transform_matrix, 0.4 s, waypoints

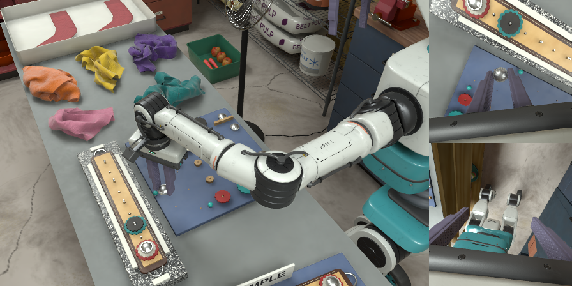R 425 -85 280, -29 12 -95, -2 -99 -12, 128. L 315 647 107, 0 -1 -100, 86 52 -1, 29. Base. Camera -301 909 923, 59 -40 -71, -56 -83 0
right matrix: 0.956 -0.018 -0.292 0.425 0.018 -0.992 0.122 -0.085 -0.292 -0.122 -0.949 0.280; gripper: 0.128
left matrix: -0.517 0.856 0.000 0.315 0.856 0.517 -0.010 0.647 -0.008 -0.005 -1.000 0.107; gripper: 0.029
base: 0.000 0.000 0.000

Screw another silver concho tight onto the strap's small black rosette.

right matrix: 0.956 -0.018 -0.292 0.425 0.018 -0.992 0.121 -0.085 -0.292 -0.121 -0.949 0.280
left matrix: -0.689 0.725 0.000 0.300 0.725 0.689 0.004 0.732 0.004 0.003 -1.000 0.095; gripper: 0.001
